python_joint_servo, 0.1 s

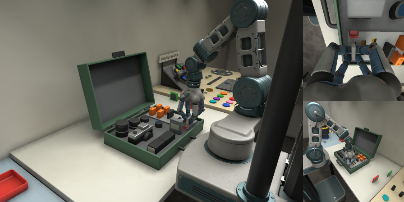R joints 93 -81 8 137 2 35 31, 311 -233 85, 1 -3 -100, 71 -71 3, 17, tips 0 -17 156, 18 0 156, 0 18 156, -17 0 156. Torso joints 592. Base. Camera -92 680 563, 53 -76 -38, -81 -58 4
arm.servo_j([1.629, -1.415, 0.139, 2.386, 0.036, 0.606, 0.549])
arm.gripper.move(0.017)
arm.move_thumb(0.000, -0.017, 0.156)
arm.move_index(0.018, 0.000, 0.156)
arm.move_middle(0.000, 0.018, 0.156)
arm.move_ring(-0.017, 0.000, 0.156)
torso.move(0.592)
base.move(0.000, 0.000, 0.000)

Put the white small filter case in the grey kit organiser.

arm.servo_j([1.667, -1.457, 0.173, 2.364, 0.035, 0.592, 0.553])
arm.gripper.move(0.001)
arm.move_thumb(0.000, -0.011, 0.153)
arm.move_index(0.007, 0.001, 0.151)
arm.move_middle(-0.001, 0.006, 0.149)
arm.move_ring(-0.004, 0.001, 0.150)
